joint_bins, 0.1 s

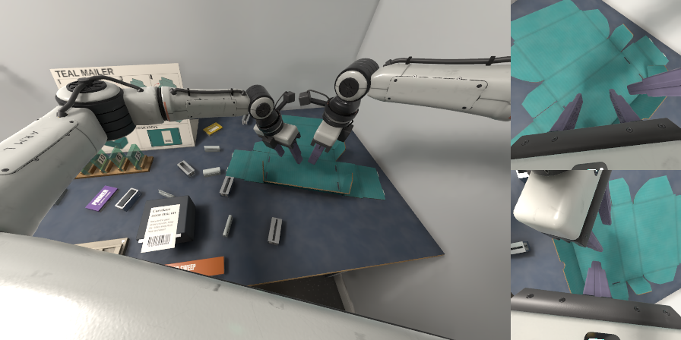R joints 101 23 -109 84 99 -71 -11, 536 -90 99, 10 5 -99, 94 -35 7, 0. L joints 84 21 -96 80 85 -53 32, 571 -19 61, 24 -41 -88, -51 -83 24, 66. Torso joints 345. Base. Head 12 52. Camera 143 16 507, 60 13 -79, 21 -98 0

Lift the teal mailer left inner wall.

123 134 132 131 127 140 129 0 130 128 128 126 133 125 139 131 129 128 128 128 128 128
